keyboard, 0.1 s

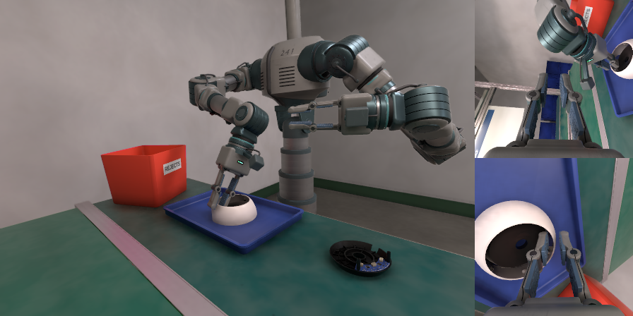R -59 219 559, -42 88 -23, -76 -48 -44, 16. L 120 25 517, -93 2 35, 5 99 9, 18. Camera 264, -1 19 98, 100 6 0

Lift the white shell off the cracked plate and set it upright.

-
